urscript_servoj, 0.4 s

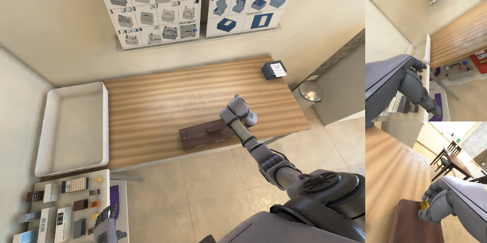R joints 0 22 78 -8 -101 126, 311 -528 892, 0 0 -100, -65 -76 0, 24, tips 16 27 124, 22 67 125, 5 65 125, -12 43 56, -28 40 51. L joints -52 0 139 0 -43 0, 224 271 1000, 12 0 -99, -99 0 -12, 96, tips 15 12 123, 26 -105 124, 5 -106 125, -16 -106 122, -40 -102 103. Torso joints 642. Base. Head -31 68. Camera 209 -30 1731, 33 -20 -92, -52 -85 0
servoj([0.0025, 0.3779, 1.3557, -0.1325, -1.7649, 2.1990]) # right
rq_move(191) # right
set_thumb([0.016, 0.027, 0.124]) # right
set_index([0.022, 0.067, 0.125]) # right
set_middle([0.005, 0.065, 0.125]) # right
set_ring([-0.012, 0.043, 0.056]) # right
set_little([-0.028, 0.040, 0.051]) # right
servoj([-0.9002, 0.0037, 2.4183, 0.0004, -0.7486, 0.0012]) # left
rq_move(0) # left
set_thumb([0.015, 0.012, 0.123]) # left
set_index([0.026, -0.105, 0.124]) # left
set_middle([0.005, -0.106, 0.125]) # left
set_ring([-0.016, -0.106, 0.122]) # left
set_little([-0.040, -0.102, 0.103]) # left
set_torso([0.642])
set_base([0.000, 0.000, 0.0000])
set_head([-0.5476, 1.1793])

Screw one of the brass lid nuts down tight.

servoj([-0.3067, 0.4476, 1.6128, -0.2338, -1.2510, 1.5855]) # right
rq_move(162) # right
set_thumb([0.015, 0.021, 0.124]) # right
set_index([0.022, 0.071, 0.125]) # right
set_middle([0.005, 0.072, 0.125]) # right
set_ring([-0.012, 0.041, 0.064]) # right
set_little([-0.027, 0.038, 0.057]) # right
servoj([-0.8990, 0.0027, 2.4182, 0.0007, -0.7489, 0.0002]) # left
set_base([0.000, 0.000, -0.0001])
set_head([-0.5449, 1.1794])
